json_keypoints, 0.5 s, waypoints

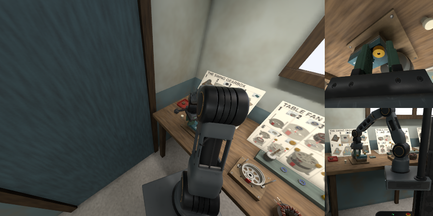R 420 -182 89, 0 0 -100, 99 -12 0, 29. Base. Camera 19 141 650, 70 -22 -68, -30 -95 0
{"arm": {"points": [420.9, -182.4, 208.7, 396.0, -179.5, 88.8, 444.9, -185.2, 88.7]}, "base": [0.0, 0.0, 0.000]}

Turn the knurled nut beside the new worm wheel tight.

{"arm": {"points": [420.8, -182.5, 208.9, 410.3, -181.3, 88.9, 430.4, -183.7, 88.9]}, "base": [0.3, 0.0, 0.000]}
